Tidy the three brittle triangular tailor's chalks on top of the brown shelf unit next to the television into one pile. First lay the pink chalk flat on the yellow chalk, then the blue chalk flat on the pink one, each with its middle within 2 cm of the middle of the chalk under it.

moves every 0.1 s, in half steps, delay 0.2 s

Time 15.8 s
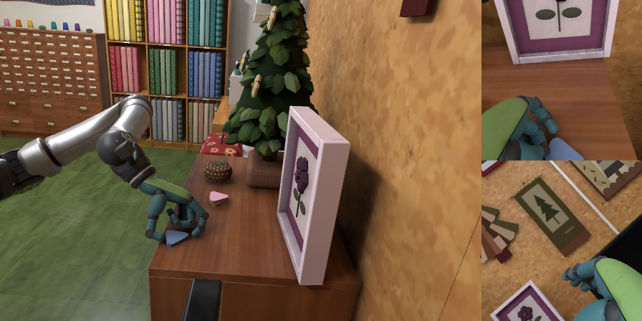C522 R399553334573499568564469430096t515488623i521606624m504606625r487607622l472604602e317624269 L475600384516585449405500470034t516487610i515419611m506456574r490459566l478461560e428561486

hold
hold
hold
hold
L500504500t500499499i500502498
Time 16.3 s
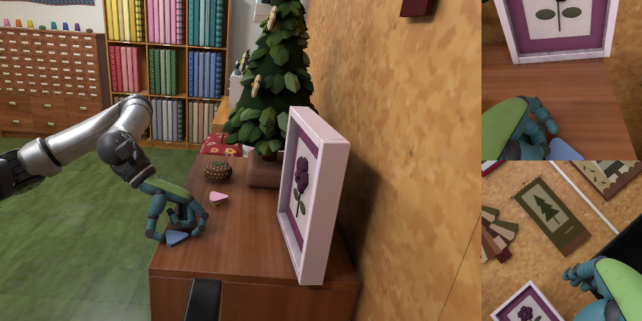C522 R399553333573499568564469430096t515488623i521606624m504606625r487607622l472604602e317624269 L475600384516585450405500470034t515487610i515419611m506456574r490459566l478461560e428561486

L500510500t501496497i501505497
hold
L502506500t500495498i501504499
Lt500495499i501505499
Lt500495500
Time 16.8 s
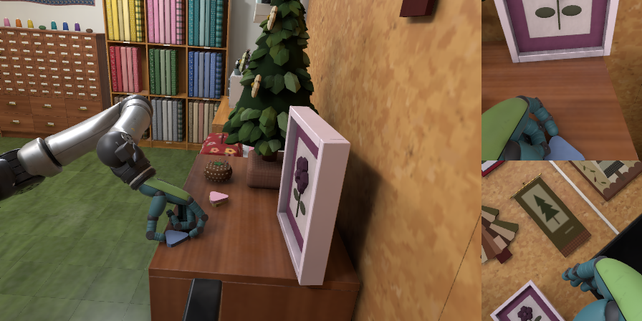C522 R399553333573499568564469430096t515488623i521606624m504606625r487607622l472604602e317624269 L475601384516585449405500470028t517483607i516424608m506456574r490459566l478461560e428562486

Lt500498499i500502499l501500499
Lt499496499i500504499m500500497r500500497l501500497
hold
Lt500495499i501505499m500500497r500500497l501500497
Lm500500497r500500497l501499497
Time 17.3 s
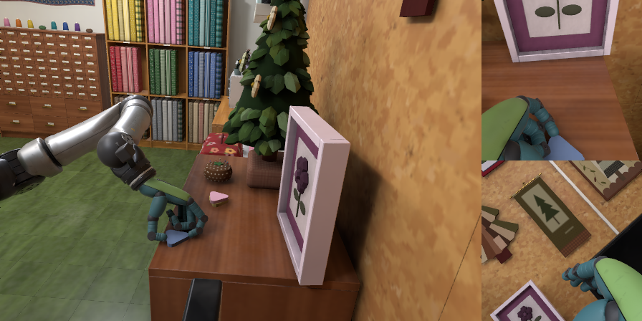C522 R399553333573499568564469430096t515488623i521606624m504606625r487607622l472604602e317624269 L475601384516585450405500470024t517481606i517426607m506456572r490459564l479461558e428562486

Lm500500497
Lt500497500i500503499m500500497r500500497l500500498
Lt500498500i500502500m500500497r500499498l500499498
L500500500t499498500l500499499
L500492500i500503499m500500499
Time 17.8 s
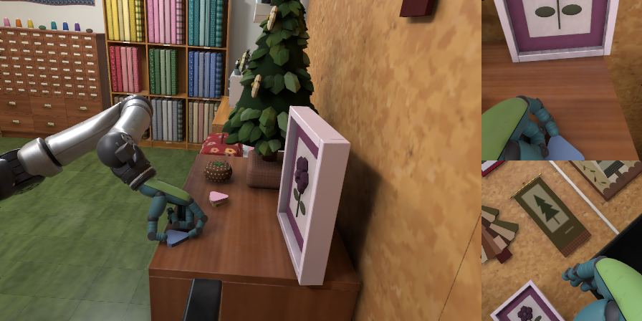C522 R399553334573499568564469430096t515488623i521606624m504606625r487607622l472604602e317624269 L475601384516585450405500470024t517480606i517426607m506456568r490459560l479460554e428562485

L502484500
L504472510500492500500i500503499m500500501l500500501
L508466522500482500500r500500501
L517468542500472500500m500500502
L525474558500466500500
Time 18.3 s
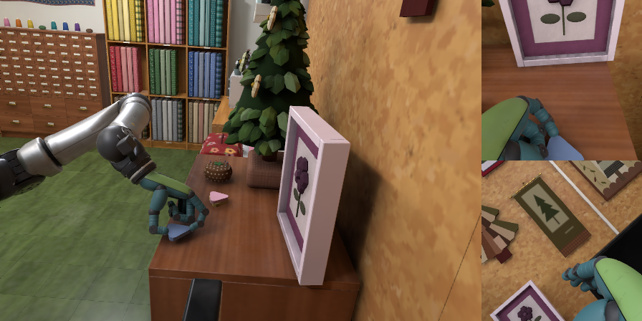C522 R399553333573499568564469430096t515488623i521606624m504606625r487607622l472604602e317624269 L476597386518585450406500465024t516481607i516426608m506456566r490459559l479459554e428560485

L529480566500464500500e492498514
L529488566500464500500e494502512
L531496566500464500500e494502512
L531500568500462500500e496502510
L531504568502462500500
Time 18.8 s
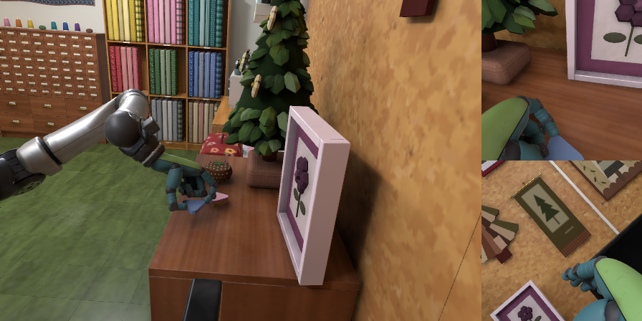C522 R399553333573499568564469430096t515488623i521606624m504606625r487607622l472604602e317624269 L483591402533585458422500438024t516481607i516426608m506456568r490459560l478459554e425558488

L529506566502464500500
L527508560500468498500
L523510548500474498500
L516510536500480500500
L510508524500486500500
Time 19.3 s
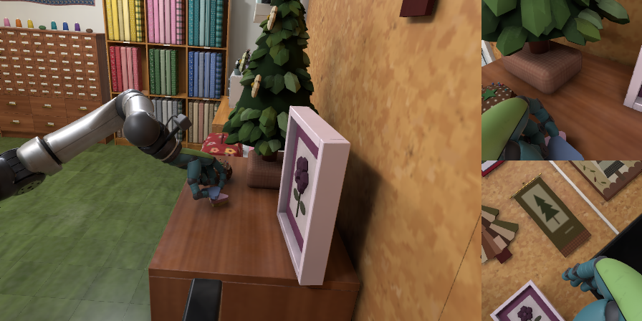C522 R399553334573499568564469430096t515488623i521606624m504606625r487607622l472604602e317624269 L492592420545584471446500416024t516481607i516426608m506456568r490459560l478459554e424559491

L506506514502492500500
L502502504
hold
hold
hold
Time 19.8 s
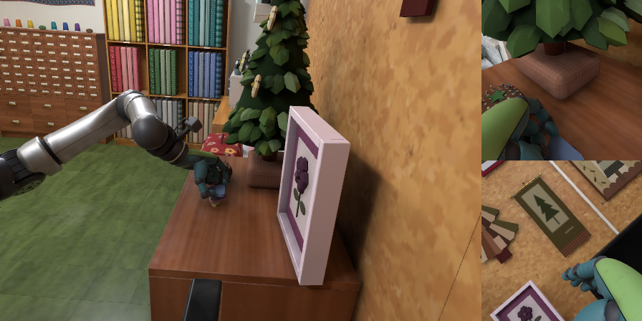C522 R399553333573499568564469430096t515488623i521606624m504606625r487607622l472604602e317624269 L494594425547585476453501412024t516481607i516426608m506456568r490459560l478459554e424559491

L500504500
L500508500498500502500
L500510500
L500508500
L500508500
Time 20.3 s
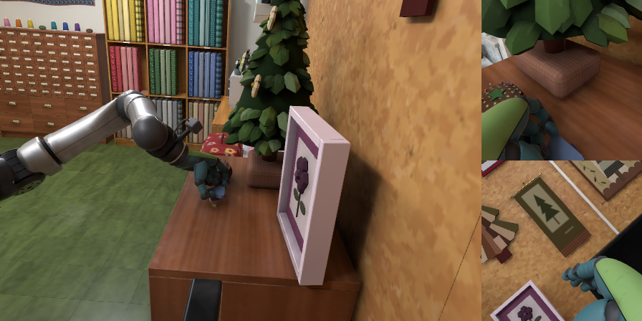C522 R399553334573499568564469430096t515488623i521606624m504606625r487607622l472604602e317624269 L494595425547585475453500412024t516481607i516426608m506456568r490459560l478459554e424560492

L500506500
L500506500
hold
L500506500
L500508500
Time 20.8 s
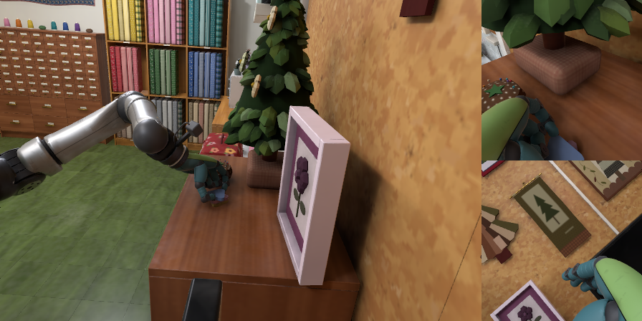C522 R399553333573499568564469430096t515488623i521606624m504606625r487607622l472604602e317624269 L494597425547585475453500412024t516481607i516426608m506456568r490459560l478459554e424560492

L500500500t500497499m500500499
Lr500500499
Lm500500498l500500499
Lr500499499
hold
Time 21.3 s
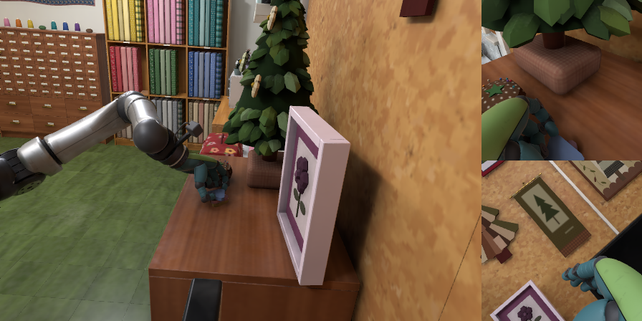C522 R399553333573499568564469430096t515488623i521606624m504606625r487607622l472604602e317624269 L494597425546585475453500412024t517480606i516426607m506456567r490459560l478459554e424560492

hold
Lt500498500i500502500
Lt500499500i500501500
Lt500501500i500499500
Lt498502500i500499500
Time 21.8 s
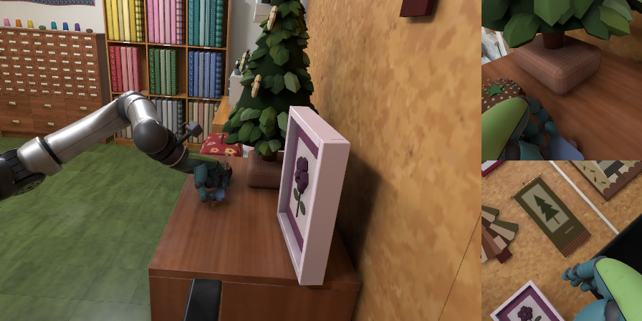C522 R399553333573499568564469430096t515488623i521606624m504606625r487607622l472604602e317624269 L494597425547585475453500412024t517480606i516426608m506456566r490458559l478459553e424560492

Lt498502501i500498500
Lt499502501i500498500
Lt500502501
Lt500503501
hold
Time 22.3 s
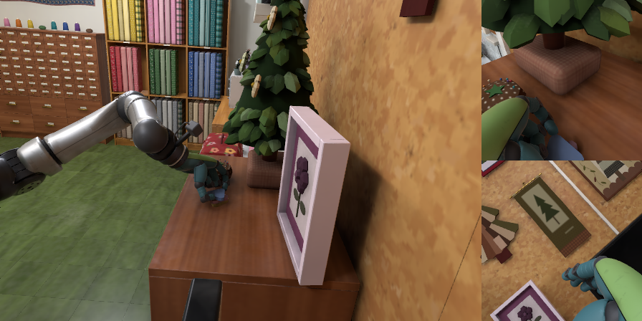C522 R399553334573499568564469430096t515488623i521606624m504606625r487607622l472604602e317624269 L494597425547585475453500412027t516482607i516423608m506456566r490458559l478459553e424560492

hold
L502498498
L502490498
L498478500498500498500t499506505i499495505m500500501r500501501l500500501
L490460506496500492500t500508511i499490513m500500505r500500502l501501503
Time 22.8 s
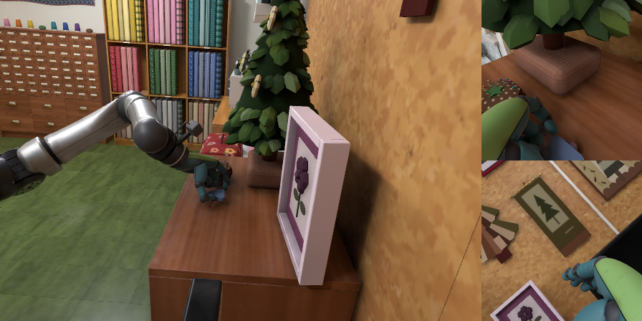C522 R399553334573499568564469430096t515488623i521606624m504606625r487607622l472604602e317624269 L494596425546585475453500412030t516484608i516423608m506456566r490458559l478459553e424560492

L478450516494500486500t500511514i499487516m500500506r500500503l501501504
L458444531490500480500t500508511m500500506r500499503l500501504
L443444545488500476500r500500502l500501502
L431452553486500476500t501500502r500500502l500500502
L429462551488500476500t500501501m500500501e463544568
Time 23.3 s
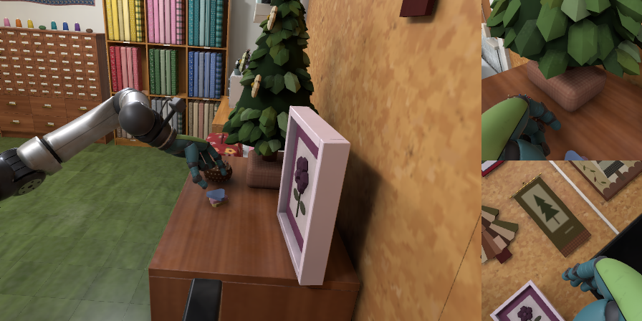C522 R399553333573499568564469430096t515488623i521606624m504606625r487607622l472604602e317624269 L488584429556577470453500412050t516497623i515408625m506457573r490458563l478461558e420559498

L439470545490500480500r500501502e471546554
L450476537492500484500t499501500
L462480528494500488500
L476484518496498492500r500501501
L490492508
